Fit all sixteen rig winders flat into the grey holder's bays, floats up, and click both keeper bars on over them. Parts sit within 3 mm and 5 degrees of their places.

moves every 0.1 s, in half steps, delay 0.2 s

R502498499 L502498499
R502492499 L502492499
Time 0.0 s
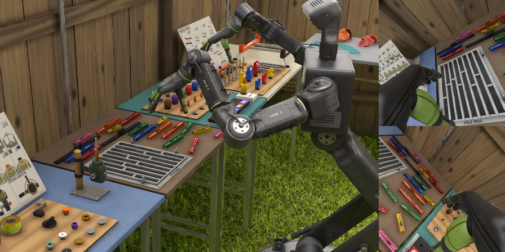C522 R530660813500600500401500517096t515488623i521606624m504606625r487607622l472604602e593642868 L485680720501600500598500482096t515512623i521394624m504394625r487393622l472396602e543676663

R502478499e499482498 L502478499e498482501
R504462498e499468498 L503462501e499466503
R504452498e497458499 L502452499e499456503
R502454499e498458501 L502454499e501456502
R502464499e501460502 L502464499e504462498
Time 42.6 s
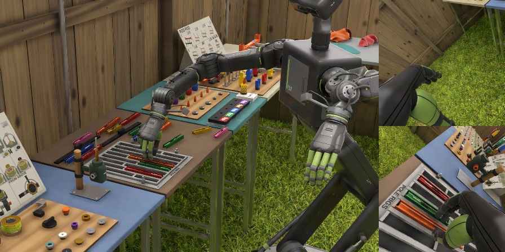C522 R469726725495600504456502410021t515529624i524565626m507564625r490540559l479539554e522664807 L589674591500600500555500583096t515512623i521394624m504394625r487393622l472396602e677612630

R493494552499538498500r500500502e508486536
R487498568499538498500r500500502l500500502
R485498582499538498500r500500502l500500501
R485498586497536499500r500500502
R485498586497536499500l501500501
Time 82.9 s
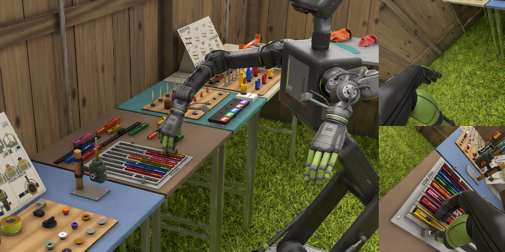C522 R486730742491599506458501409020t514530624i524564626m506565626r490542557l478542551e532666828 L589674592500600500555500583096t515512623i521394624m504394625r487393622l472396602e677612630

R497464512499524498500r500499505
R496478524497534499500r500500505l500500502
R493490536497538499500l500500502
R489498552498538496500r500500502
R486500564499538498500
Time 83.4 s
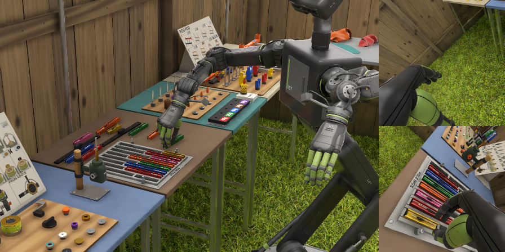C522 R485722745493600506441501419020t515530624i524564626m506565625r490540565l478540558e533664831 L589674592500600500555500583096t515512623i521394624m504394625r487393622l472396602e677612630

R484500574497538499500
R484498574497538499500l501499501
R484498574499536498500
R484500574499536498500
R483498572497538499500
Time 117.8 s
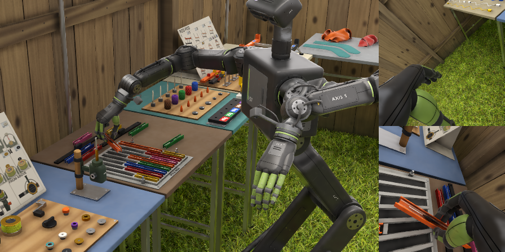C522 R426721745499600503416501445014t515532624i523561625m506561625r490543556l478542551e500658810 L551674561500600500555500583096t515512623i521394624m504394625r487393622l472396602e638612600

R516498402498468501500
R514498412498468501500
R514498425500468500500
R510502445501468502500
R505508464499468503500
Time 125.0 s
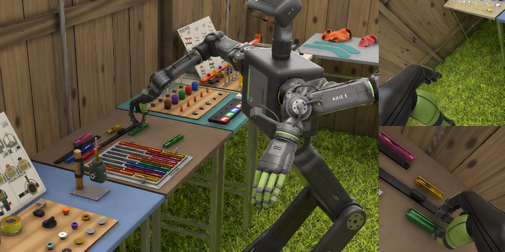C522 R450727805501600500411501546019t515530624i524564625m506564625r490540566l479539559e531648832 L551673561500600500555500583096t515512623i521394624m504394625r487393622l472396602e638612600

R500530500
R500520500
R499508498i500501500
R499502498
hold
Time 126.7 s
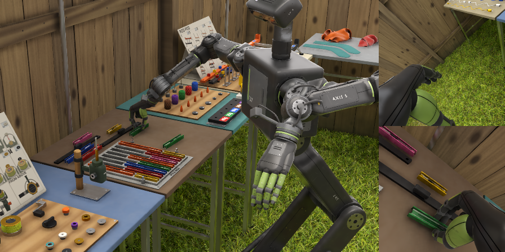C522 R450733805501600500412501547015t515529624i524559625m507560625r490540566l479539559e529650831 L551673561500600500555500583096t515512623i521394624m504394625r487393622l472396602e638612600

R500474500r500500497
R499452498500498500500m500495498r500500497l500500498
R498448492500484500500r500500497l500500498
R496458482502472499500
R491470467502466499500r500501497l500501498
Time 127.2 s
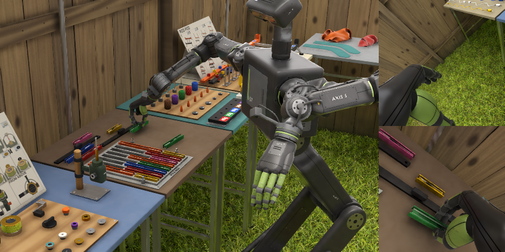C522 R450728805501600500412501547014t515531624i524559625m507560625r490540561l479539555e530648832 L551673561500600500555500583096t515512623i521394624m504394625r487393622l472396602e638612600

R486480451502464499500
R482490433502464499500
R482496423502464499500r499501498l500501499
R481498416502464499500
R482498418503464501500e458514482
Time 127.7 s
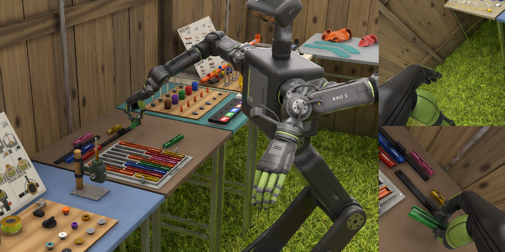C522 R447721794501600502402501518014t515531624i524559625m506560625r491541557l479540552e530648832 L551673561500600500555500583096t515512623i521394624m504394625r487393622l472396602e638612600

R482500418501464502500e457510478
R480498419501464502500
R482500418502466499500
R480500419502466499500
R481498421501464502500
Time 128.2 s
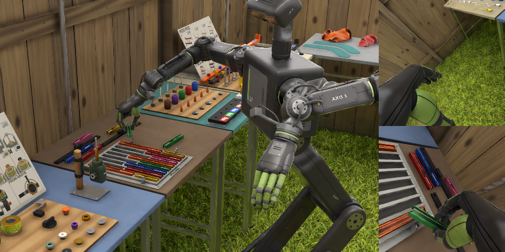C522 R442721772500600504401501484014t515531624i524559625m506560625r490542556l478541551e519652826 L551674561500600500555500583096t515512623i521394624m504394625r487393622l472396602e638612600

R483498420501464502500
R482498418501464502500
R482498418501466502500
R483498420501466502500
R483498420501464502500
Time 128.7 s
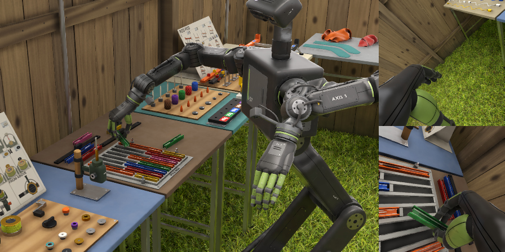C522 R436721750498600506412501452014t515531624i524559625m506560625r490542556l478541551e506657817 L551674561500600500555500583096t515512623i521394624m504394625r487393622l472396602e638612600

R481498421501464502500e455504446
R482500423501464502500e456500443
R484498432502464504500e466504450
R490500445502464504500
R494502463501466502500
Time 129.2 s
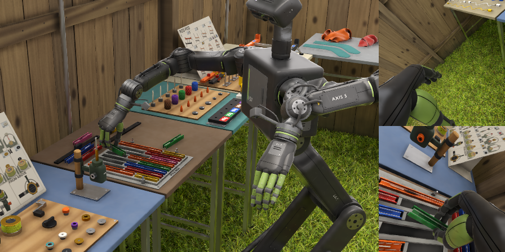C522 R431721728495600506433501426014t515531624i524559625m506560625r490542556l478541551e494659803 L551674561500600500555500584096t515512623i521394624m504394625r487393622l472396602e638612600

R495510480501468502500
R498518492501480502500
R502524499
R502516504
hold
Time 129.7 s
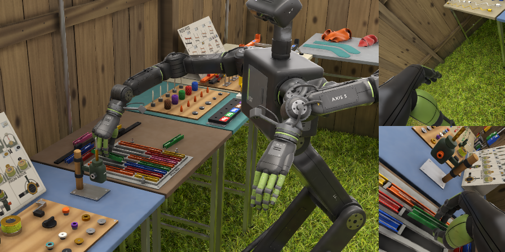C522 R429723718492600505457501410014t515531624i524559625m506560625r490542556l478541551e490661795 L551674561500600500555500583096t515512623i521394624m504394625r487393622l472396602e638612600

hold
R501498502
R501500502
R503508501
R502516499498502501500
R502518499
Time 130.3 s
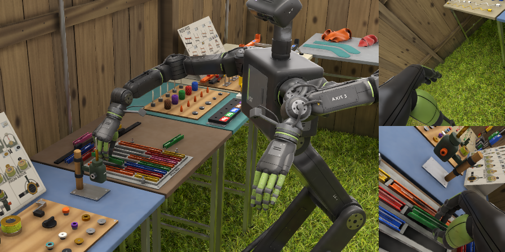C522 R429726718492600505457501410014t515531624i524559625m506560625r490542556l478541551e490662795 L551674561500600500555500583096t515512623i521394624m504394625r487393622l472396602e638612600

R503514501
R504508500
R506506499
R506502499
R504500500
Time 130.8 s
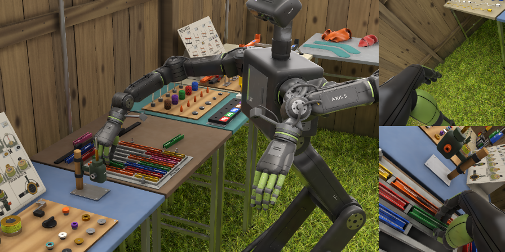C522 R429730718491600505456500410014t515531624i524559625m506560625r490542556l478541551e490664794 L551674561500600500555500583096t515512623i521394624m504394625r487393622l472396602e638612600

hold
hold
Rt501505499i499497499m500498499r500501500
Rt501500500i500500501m500499500r500500499
Rt500498500i500502500m500502500r500499500
Rr500499500
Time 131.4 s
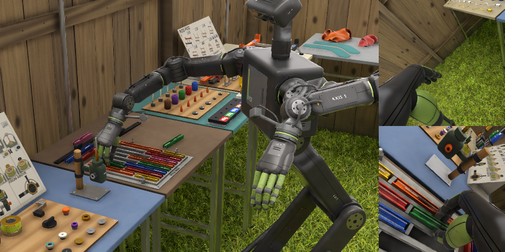C522 R430730718491600505456500410015t515530624i524559625m506560625r490542556l478541551e490665794 L550674561500600500555500583096t515512623i521394624m504394625r487393622l472396602e638612600

hold
Rr500501500
R501486502t500502500
R501468502
R496460506500510500500t500501500i500503500m500502500r500499504l500499503
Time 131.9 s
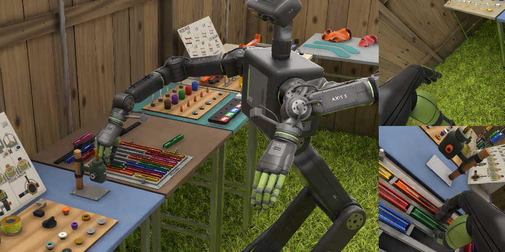C522 R430730718492600505456501410018t515529624i524561625m506562625r490542556l478541551e490665794 L551674561500600500555500583096t515512623i521394624m504394625r487393622l472396602e638612600

R492466512499524498500e501478511
R489480523498534496500m500502500r500497504l501498504e505480515
R482490537499536498500r500499505l501499505
R472498553499536498500
R464500565497536499500r500501503
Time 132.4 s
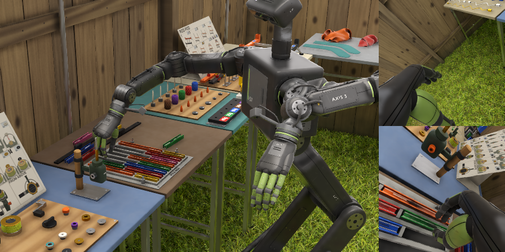C522 R428723721494600506440501420019t515530624i524564625m506564625r490539561l479539555e490660797 L551674561500600500555500583096t515512623i521394624m504394625r487393622l472396602e638612600

R460500571497536499500r500500502l500500501
R459498574499538498500r500500502l500500501
R458496575499538498500
R459498574497536499500
R460498571497536499500e503494507
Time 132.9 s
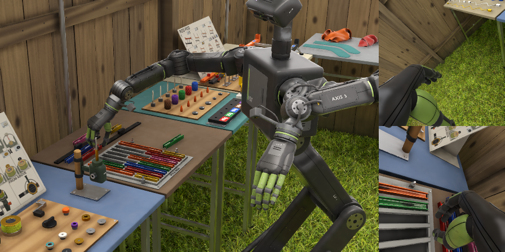C522 R418723739497600506416501445019t515530624i524564625m506564625r490540566l479539559e493660801 L551674561500600500555500583096t515512623i521394624m504394625r487393622l472396602e638612600

R459498572498536501500e499492503
R459498572500536500500
R459498574500536500500
R460498571498536501500
R461498573497536499500
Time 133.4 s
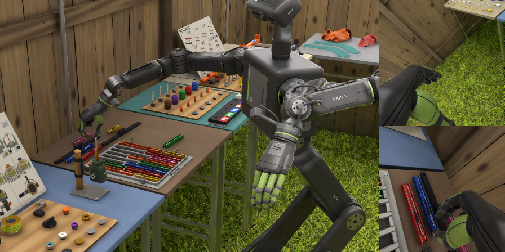C522 R407723759500600505403501477019t515530624i524564625m506564625r490540566l479539559e494659803 L551674561500600500555500583096t515512623i521394624m504394625r487393622l472396602e638612600

R465500567497536499500
R469498556498536501500
R477502541498536501500
R486508526498536501500
R493518514500538500500
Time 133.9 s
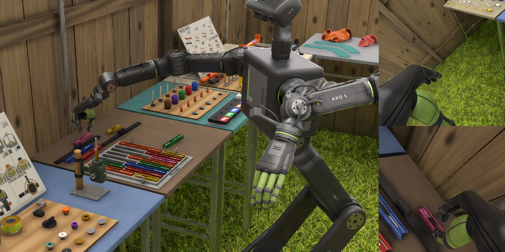C522 R397723776501600502401501511019t515530624i524564625m506564625r490540566l479539559e492660799 L550674561500600500555500583096t515512623i521394624m504394625r487393622l472396602e638612600

R498522505500536500500
R501518502499528503500e492502484
hold
R500498500500504500500
hold
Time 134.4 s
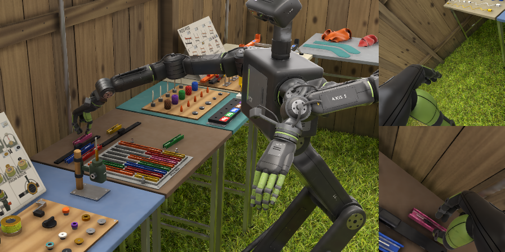C522 R395728779501600501408500540019t515530624i524564625m506564625r490540566l479539559e489662794 L550674561500600500555500584096t515512623i521394624m504394625r487393622l472396602e638612600

hold
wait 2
R503498503
hold
R503498503
hold
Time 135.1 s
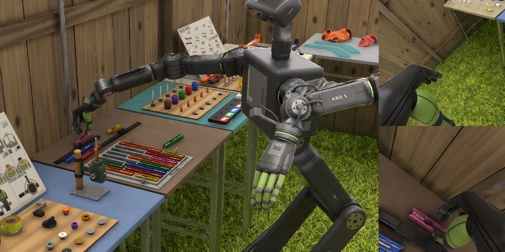C522 R395728779501600501408501540019t515530624i524564625m506564625r490540566l479539559e489661793 L550674561500600500555500583096t515512623i521394624m504394625r487393622l472396602e638612600

hold
hold
R501510502t500495500i500504500m500504500
R501524502
R501526502
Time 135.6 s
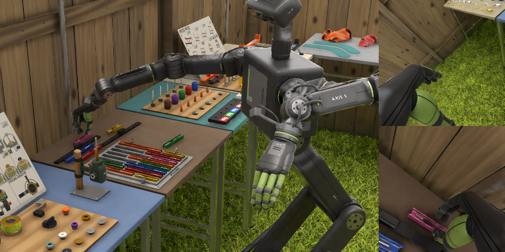C522 R396728779501600501408501540019t515530624i524564625m506564625r490540566l479539559e489661794 L550674561500600500555500583096t515512623i521394624m504394625r487393622l472396602e638612600

R501516502
R503508501
hold
Rt501500501
R500500500
hold
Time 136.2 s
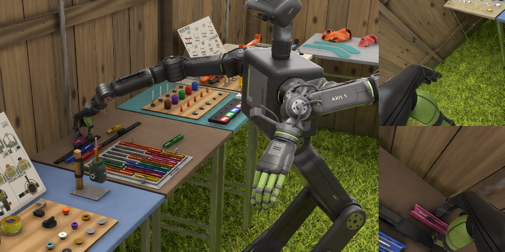C522 R396733779501600501408501540027t515526624i524568625m506568625r490540566l479539559e489664792 L551674561500600500555500583096t515512623i521394624m504394625r487393622l472396602e638612600

Rt501504500i500496500m500496500
Rt500505500
Rt500505500i500496500m500496500
Rt500504500i500496500m500496500
Rt500504500i500496500m500496500
Rt500505500i500495500m500495500
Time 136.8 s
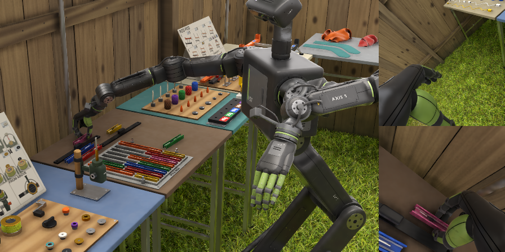C522 R396733779501600501408501540019t515530624i524564625m506564625r490540566l479539559e489664792 L550674561500600500555500583096t515512623i521394624m504394625r487393622l472396602e638612600

Rt500502499i500499500m500499500
Rt501507498i499498499m500498499r500501498l500500499
Rt501511496i499496498m499496498r500500497l501500497
Rt501512496i499495498m499495497r500500497
R503494501i499494498m500494497r500500497l501501497
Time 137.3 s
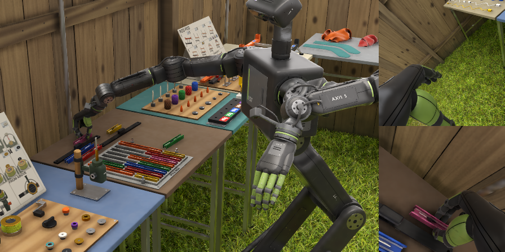C522 R396733779501600501408501540015t515532625i524562626m507562626r490540566l479539559e488664792 L551674561500600500555500583096t515512623i521394624m504394625r487393622l472396602e638612600

R503472501t501511497r500500497
R502450499m500495498r500500497l500500498
R505448496500486500500r500500497l500500498
R508460490500470500500
R515470480503464501500r500501497l500501498
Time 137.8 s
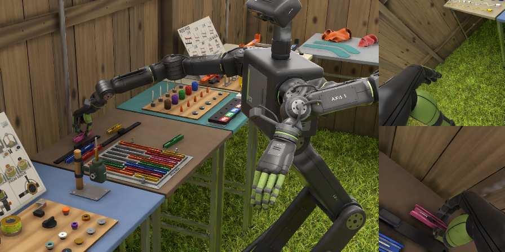C522 R396728779501600501408501540014t515533624i523561625m507561625r490540561l479540555e489662794 L550674561500600500555500583096t515512623i521394624m504394625r487393622l472396602e638612600

R521478470503462501500
R529488458502462499500
R535496451502462499500r499501499l500501498e512492521
R535498446500462500500e510492517
R535498448500464500500
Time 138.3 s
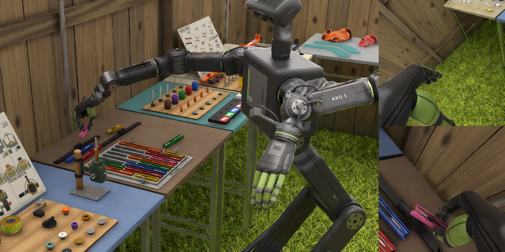C522 R400721772501600503400500509014t515533624i523562625m506561625r490541557l479541552e493659801 L550674561500600500555500583096t515512623i521394624m504394625r487393622l472396602e638612600

R536498446502464499500r500501499
R535498448502464499500
R535498446500464500500
R536498446501462502500
R537498447501462502500
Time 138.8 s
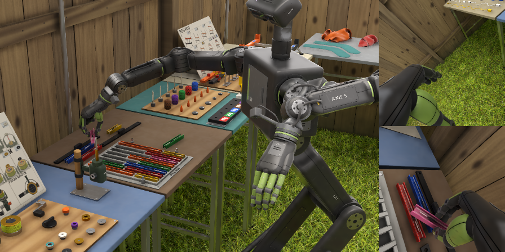C522 R409721757500600504403501475014t515533624i523562625m506561625r490542556l478542551e495658804 L551674561500600500555500583096t515512623i521394624m504394625r487393622l472396602e638612600

R535498448500464500500
R535500448502464499500
R535500448503462501500e495496494
R535498448501462502500
R535496448501464502500
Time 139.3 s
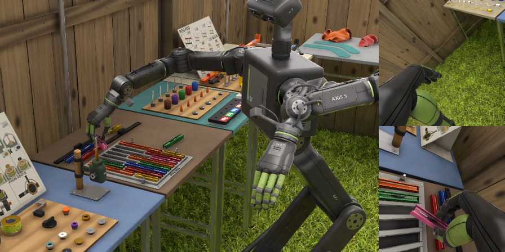C522 R419721743497600505418501443014t515533624i523562625m506561625r490542556l478542551e495659805 L551674561500600500555500583096t515512623i521394624m504394625r487393622l472396602e638612600

R532498454500464500500
R525500464500462500500
R516504477501464502500
R511510486501466502500
R505518496500480500500
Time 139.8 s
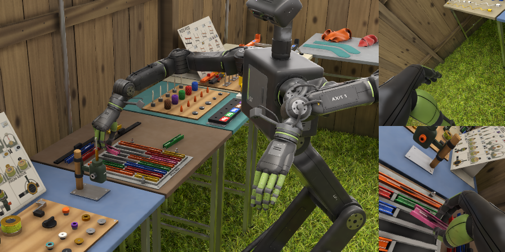C522 R427721730495600505443501418014t515533624i523562625m506561625r490542556l478542551e493659802 L551674561500600500555500583096t515512623i521394624m504394625r487393622l472396602e638612600

R502524499500492500500
R501516502
R501504502
hold
hold
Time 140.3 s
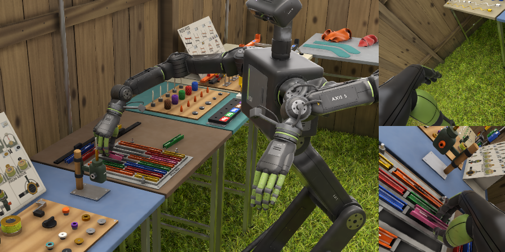C522 R428726728493600504458501409014t515533624i523562625m506561625r490542556l478542551e493662800 L550674561500600500555500583096t515512623i521394624m504394625r487393622l472396602e638612600

R503506501501500502500
R503514501501498502500
R504518500
R503514501
R504510500
R506506499
